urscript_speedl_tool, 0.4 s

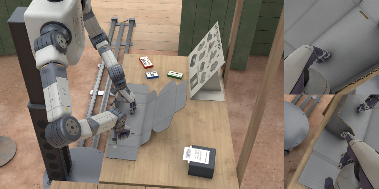R -115 1288 1110, -6 95 -32, 20 32 93, 59, tips 16 20 106, 26 144 96, 6 44 75, -10 40 66, -21 39 60. L -105 1296 1366, -38 92 6, -92 -38 12, 96, tips 15 12 123, 21 -106 124, 4 -104 125, -12 -107 122, -28 -104 102. Base. Camera 2134, 0 66 75, 100 0 0

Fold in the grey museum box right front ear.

speedl(in_tool([0.022, 0.101, -0.049, 0.11, -0.13, -0.36]), a=5) # right
rq_move(98) # right
set_thumb([0.000, 0.000, 0.000]) # right
set_index([0.008, -0.012, 0.017]) # right
set_middle([0.000, 0.000, 0.000]) # right
set_ring([0.000, 0.000, 0.000]) # right
set_little([0.000, 0.000, 0.000]) # right
speedl(in_tool([0.000, 0.000, 0.000, 0.00, 0.00, 0.00]), a=5) # left
rq_move(0) # left
set_thumb([0.001, -0.003, 0.001]) # left
set_index([0.000, 0.000, 0.000]) # left
set_middle([0.000, 0.000, 0.000]) # left
set_ring([0.000, 0.000, 0.000]) # left
set_little([0.000, 0.000, 0.000]) # left
set_base([0.000, 0.000, 0.000])
